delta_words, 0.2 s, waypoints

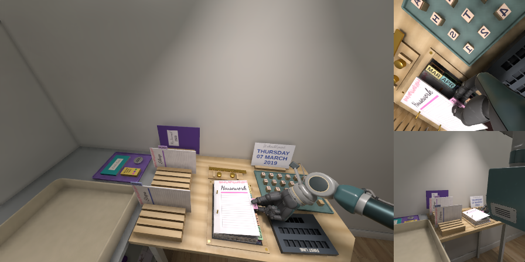R 223 514 273, -96 27 8, 27 96 -1, 5, tips 15 38 124, 23 58 125, 6 58 125, -10 43 56, -22 41 51. Base. Camera 581, 0 55 84, 100 0 0

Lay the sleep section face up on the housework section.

R away 1 tipaway 0 open 9t500495500i500504501m500504501r500498506l500498505 B500501500
